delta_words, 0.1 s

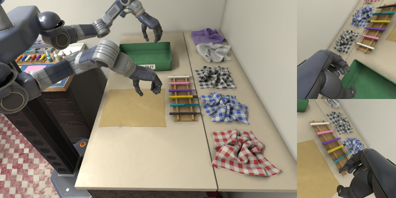R -38 488 551, 7 100 -6, 91 -4 41, 36, tips 15 20 124, 21 71 125, 4 73 125, -12 73 122, -28 78 109. L -14 466 942, 7 100 5, -88 4 48, 37, tips 15 -20 124, 21 -71 126, 4 -73 125, -12 -73 122, -27 -78 109. Base. Camera 641, -5 70 72, 100 7 0

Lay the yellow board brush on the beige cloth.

R right 19 down 11 away 12 tipnear 1 ccw 8 tipright 1 close 7t500502500i500497500m500495500r500495500l500496500 L right 12 down 5 near 8 tipaway 1 cw 8 tipright 1 close 7t500498500i500504500m500505500r500505500l500504500 B500500500
